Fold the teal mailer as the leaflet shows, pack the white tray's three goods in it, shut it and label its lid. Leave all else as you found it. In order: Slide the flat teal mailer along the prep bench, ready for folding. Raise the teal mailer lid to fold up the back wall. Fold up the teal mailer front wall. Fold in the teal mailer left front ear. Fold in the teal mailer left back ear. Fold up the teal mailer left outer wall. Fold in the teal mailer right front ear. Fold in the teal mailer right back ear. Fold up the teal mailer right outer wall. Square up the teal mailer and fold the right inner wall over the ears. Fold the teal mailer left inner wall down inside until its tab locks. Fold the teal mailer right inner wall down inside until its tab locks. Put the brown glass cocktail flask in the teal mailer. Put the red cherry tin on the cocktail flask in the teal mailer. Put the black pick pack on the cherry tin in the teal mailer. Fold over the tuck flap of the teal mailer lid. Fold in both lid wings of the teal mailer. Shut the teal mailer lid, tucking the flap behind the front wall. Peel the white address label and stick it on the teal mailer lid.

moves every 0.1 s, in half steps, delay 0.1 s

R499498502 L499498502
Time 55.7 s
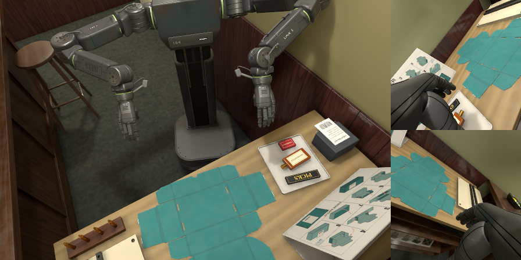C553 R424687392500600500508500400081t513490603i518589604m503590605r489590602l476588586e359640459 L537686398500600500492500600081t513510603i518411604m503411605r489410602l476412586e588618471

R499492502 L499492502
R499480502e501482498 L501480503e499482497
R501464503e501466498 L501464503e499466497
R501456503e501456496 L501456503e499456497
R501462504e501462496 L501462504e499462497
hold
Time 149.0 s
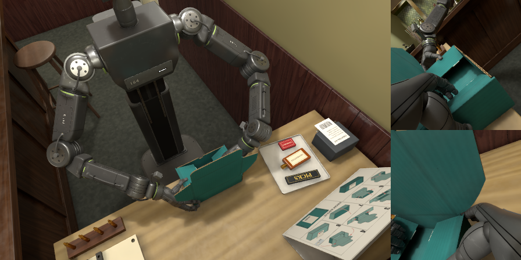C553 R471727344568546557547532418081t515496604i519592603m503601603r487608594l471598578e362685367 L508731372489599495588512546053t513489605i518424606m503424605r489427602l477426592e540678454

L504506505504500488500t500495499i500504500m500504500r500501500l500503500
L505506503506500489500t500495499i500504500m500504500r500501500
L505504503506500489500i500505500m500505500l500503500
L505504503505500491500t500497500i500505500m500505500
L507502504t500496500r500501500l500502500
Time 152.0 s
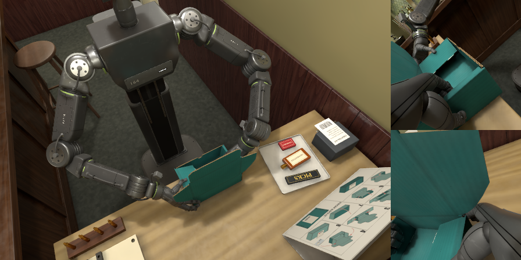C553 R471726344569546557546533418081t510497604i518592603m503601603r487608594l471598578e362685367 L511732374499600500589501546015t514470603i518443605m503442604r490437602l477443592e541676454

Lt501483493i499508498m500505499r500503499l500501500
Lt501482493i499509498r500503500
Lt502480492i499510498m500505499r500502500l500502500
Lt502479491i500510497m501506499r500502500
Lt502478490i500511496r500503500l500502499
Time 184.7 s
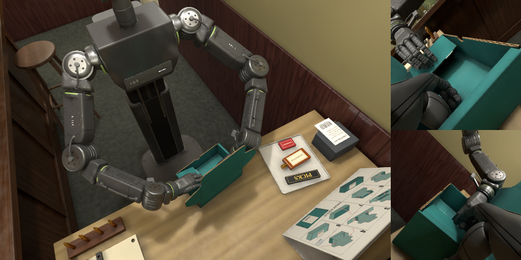C553 R472728349523596517577472557063t512501605i518577606m503577605r490578602l477579590e381681360 L504738367500600500587500549027t512481605i518440606m503442606r490441602l477439592e538676447

Lt500503500
Li500501500
hold
Ri500500501
R501502503m501500500 Lt500501500
Li500501500
Lt501500500
Li500502500
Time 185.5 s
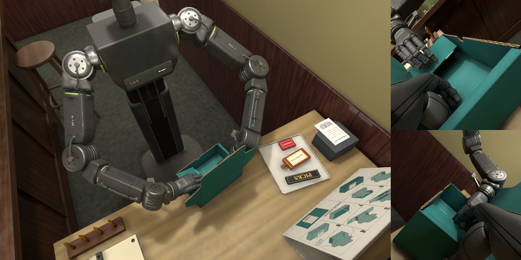C553 R472728349523596516577472557064t512501605i518578606m504578605r490578602l477579590e381681360 L504738367500600500587500549029t512482605i518440606m503441605r490441602l477439592e538676446

R502500501m500499500 Lt501499500
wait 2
R505504503497500505500t500504500i500501500m499500500r500495500l500497501 Lt501498500i499503500
R509506505493500510500 Lt501498499
R507508504491500513500t500505500r500495500l500496501 Lm500501499
R504508502488502514500t500504500i500501500r500495500l500493501 Li500504499
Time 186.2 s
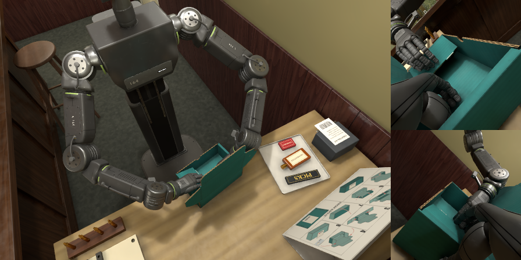C553 R472729350520597515578475558061t513504605i518578606m503577605r490574602l477576591e382681359 L504738367500600500587500549027t513480604i517440606m503441605r490441602l477439592e538676446

R500508500488502514500t500504500r499500500 Lt501500500m500501500
R498508499487500516500t500499500r500501500 Lm500499500
R496508498490500515500t500507500i500496500m500498500r500501500l500504500
R496506498491500513500m501497500r500499500
R496506498492500511500t500507500 Lt500501501i500504500
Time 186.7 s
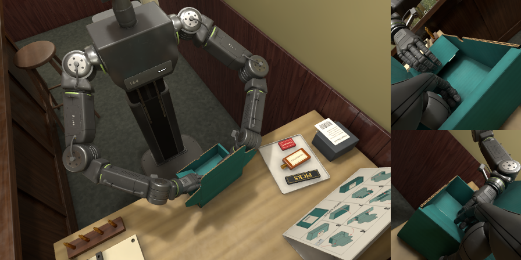C553 R472731349511599507580487559056t513509605i518578606m503577605r490573602l477573592e383679358 L504739367500600500587500549026t513479604i518440605m503441605r490441602l477439592e538676446

R495506497492500511500t500506499i500496500m500495500l500498500 Li500505500
R495504497494500511500i500495500m500495500r500498500l500497500 Lt500502501
R495504497494500511500i500495500m500495500l500497500
R495504497493500510500t500503500i500494500m500494500l499497500 Lt499503500
R495504497493500508500t500504500 Li500506499
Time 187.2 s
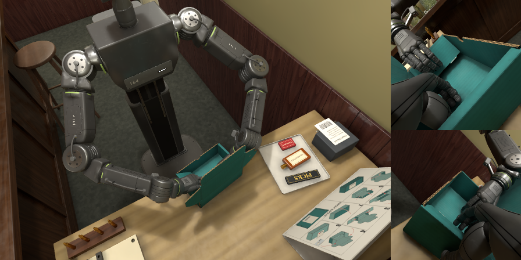C553 R471732348503600503580496559046t513515604i518574605m503574605r490572602l477571592e384678357 L504738367500600500587500549025t513478605i518440606m503441605r490441602l477439592e538676447

R493504496494500506500t500504500r500499500l500497500
R493504496t500504500i500496500m500495500r500499500l500498500 Lt499503500
R491504495t500503500i500495500l500497500
R492504493t500503500m500495500r500499500
Rt500503499i500495499m500495499r500499500l500497500
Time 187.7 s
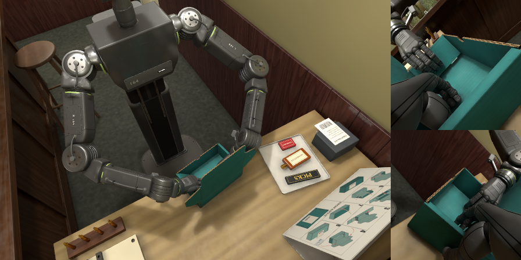C553 R469732347500600500580500559037t513520604i518570605m503570606r490570602l477567592e384677357 L504738367499600500587501549027t513480604i518441606m503441605r490441602l477439592e538676447

R495502497m500494499 Li500506498
Rt500503500i500496500r500499500l500498500
Rt500502500i500496500l500498500 Li500506499
Rm500496499r500499500 Lt499502501i500498501
Rt500502500i500496500m500495500l500498500 L500500500i500496502m500501501
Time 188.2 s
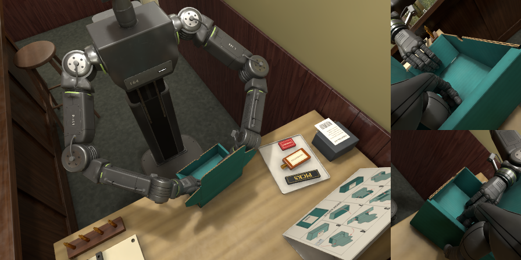C553 R469733347500600500580500559030t513524603i518567605m503567605r490569602l477564592e383677357 L504739367501600500587499549023t513479604i518447604m503441605r490441602l477439592e538676446

Rr500499500 Lt499503501i500495501
Ri500496500l500498500 L499500502i500495501
Rt500502499i500496499m500495499r500499500l500498500 Li500495500
Rt500504499i500495499m500495499r500499500l500498500
R499498502t500505499m500495499l500498500 Li500497500
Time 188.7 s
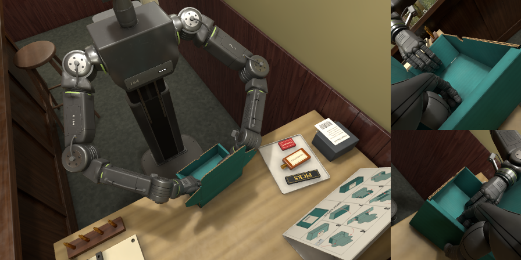C553 R469733347500600500580500559026t513526603i518564605m503564605r490568602l477561592e383677357 L504738367500600500587499549026t512480605i518441605m503441605r490441602l477439592e538676446

Rt500506499i500496500r500499500 Li500500501
Rt500507498i499495500m500495499r500499500 Li500501500
Rt501508498i499495500r500498500l500499500 Li500502500
R499496502t501510497i500494499m500495499l500498500
R499494502t501511497i500493499m500495499r500498500
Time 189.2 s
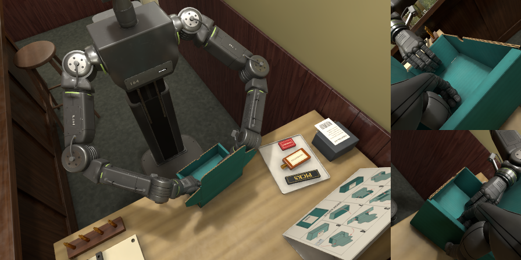C553 R469733347500600500580500559021t513528603i517561605m503561605r490567602l477559592e383677357 L504738367500600500587500549027t512481605i518441605m503442605r490441602l477439592e538676447

Rt501512496m500494499r500498500 Lm500499500
Rt501513495i500492498r500498500l500499500 Li500501500
Rt501514495i500491498m501493498r500498500l500499500 Lt500500499
Rt501516494i500490498r500497500
Rt501517494m500492498 Lt501499499
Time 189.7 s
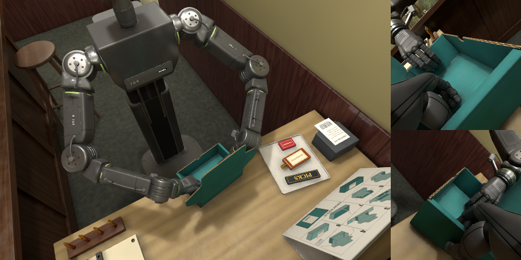C553 R469732347500600500580500559019t513529603i518560605m503560605r490564602l477557592e383677356 L504738367500600500587500549027t512482605i518441605m503442605r490441602l477439592e538676447

Rt502518493i499490498m500492498r500497500l500499500 Li500501500
Rt502519492i499489497r500497500 Lt500499500m500499500
Rt502520491i499487496m500491497r500497499l500498500
Rt502521491r500497499
Rt502522490m500490497l500498499
Rt503524489i500487496r500498500
hold
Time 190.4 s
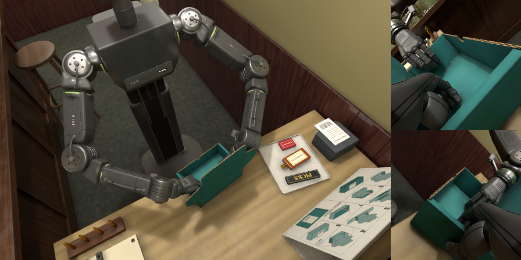C553 R469732347500600500580500560018t513529603i517559605m503560605r490560601l477556592e383677356 L504738367500600500587500549026t512480604i518441605m503441605r490441602l477439592e538676447

Rt503526488i500485496m501490497r500498500
Rt503527487r500497500
Rt503528486i499484496m501489497
Rt503529485i499484495r500497500
Rt503529484i499484494m500489496r500496499l500498500
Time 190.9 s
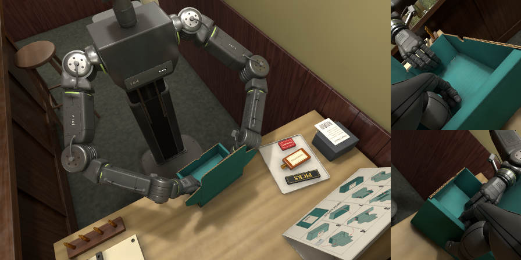C553 R469732347500600500580500560014t513531603i518557605m504558605r490558602l477556591e383677356 L504738367500600500587500549026t512480604i518442605m503441605r490441602l477439592e538676447

R501496503t504529483i499483494m500489496r500496499
R501494503 Li500498501m500500501
Rt504525485i499485495m500491497r500497500l500498500 Li500496501m500499501
Rt504526484i500484494 L499502502i500495501
Rt504528483i500483494m501490497r500497499 Li500494501m500498501
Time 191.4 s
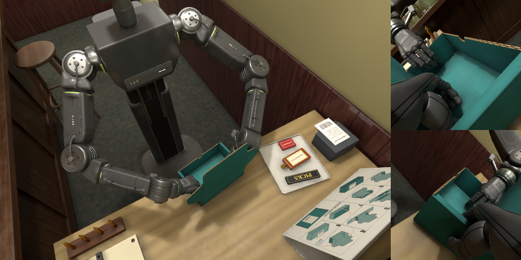C553 R469732347500600500580500559004t513537601i517553604m503553604r490554601l477554591e383677356 L504738367500600500587500549024t512480604i517446605m503443605r490441602l477439592e538676447

Rt504530481i500483493r500496499l501498500 Li500493501
Li500493501
Rt505532479i499482492m500489495 Li500493501m500498501
Li501493501
Rt505533477i499481491r501495499l500497499 Lm499497501
Li501493501
Rt505534475i497480491m501488495
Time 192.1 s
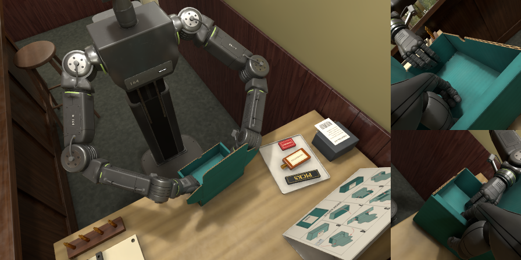C553 R469732347500600500580500560003t514536602i521552604m503552605r490553602l477553591e383677356 L504738367500600500587500549026t512480604i518442605m503442605r490441602l477439592e538676447

hold
Li500494501
R497498496500502500500r500495498 L496502495500502500500m500497501
R494498485500508500500 L493502480500508500500
R489498474500514500500 L489502462500514500500
R485500465500520500500 L486504449501518498500
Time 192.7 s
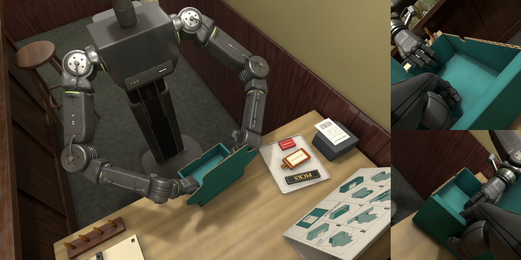C553 R468732346500600500581500558003t514536602i522551604m504552605r490552602l477553591e383677356 L504738366500600500588500548027t512480604i518440605m503441605r490441602l477439592e538676446

R484500462500522500500 L485504444501520498500i499496501
R482500461500522500500 L486504442501520498500
R485502465501520498500t506535474l501498500 L486502449500518500500
R490506476500514496500
R495512488501508494500 L493502483
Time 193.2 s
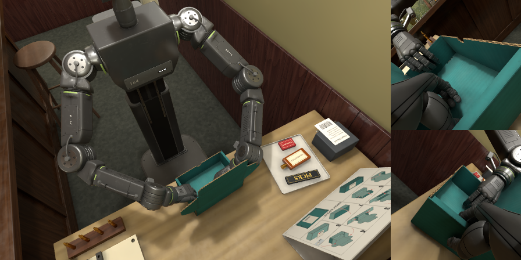C553 R465733338500600500588500547003t514535602i522550604m504552605r490553602l478554592e380676356 L502738355500600501593500536026t512480604i517441605m503441605r490441602l477439592e530676433

R497516496502504492500 L496502495499504497500m501498501
R498520499504502493500 Li501496501
R498526499505502491500
R498532499505502491500 L500502500500500500500
R498538499507502492500t506536473l499497499
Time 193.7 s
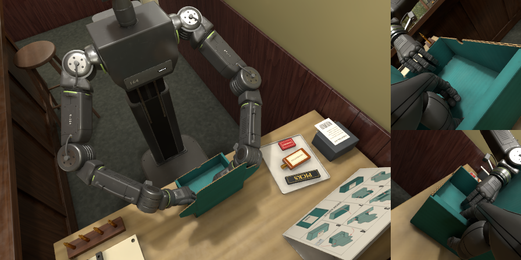C553 R465733337506600502589494545003t514536602i522550604m504552605r490554602l478555592e379678357 L501738354501600500594499534028t512480604i517439606m504440606r490441602l477439592e528676430

R498542499 Li500499500m499500500
R497538501504500497500
Li501500500m499501500
Lm500501500
R497528501 Li501501500
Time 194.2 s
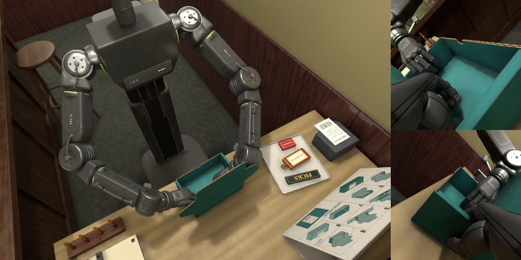C553 R465735337511599504588489546003t513536602i522550604m504552604r490554602l477556591e379680359 L501738354500600500594500534028t512480604i518439606m503440606r490441602l477439592e528676430

Li500501500m500501500
Li500502500
hold
Lm500501499
R497524501 Li500503499
R497516501
R497510501
R499508502
R499510502501502503500 Li499502499
Li499503500
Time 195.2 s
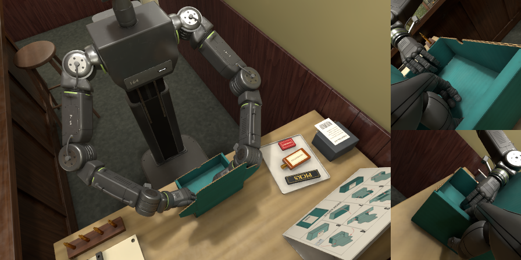C553 R465735337510599504588489546003t513536602i522550604m504552605r490554602l477556591e379680358 L501738354500600500594500534026t512480604i518441605m503442605r490441602l477439592e528676430

hold
hold
R501508503500500504500t504524487i496488495m500492497r500497499l500498500 Li500501500
R503506504499498506500t501504498i499498499m500499499r500499500l500499500
R503504506498496508500t500499500i500501500m500501500r500501500l500501500 Li500500499
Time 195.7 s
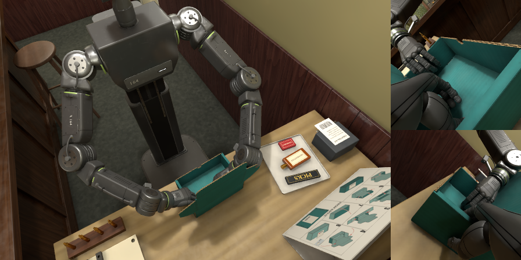C553 R465735337509599504588490546004t513535602i521551604m505552605r490554602l477556591e379680358 L501738354500600500594500534025t512480604i517443605m503442605r490441602l477439592e528676430

R505502507495496509500t500499500i501501500m500502500r500502500l500502500 Li500499500
Rt500499500i501502500m500502500r500503500l500503500
Rt500499499i501502500m500503500r500503500l500503500
Rt500490500i500508500m500506500r500506500l499506500
Rt500488501i498507501m499504500r500504500l499504500 Lt501499501i500498501
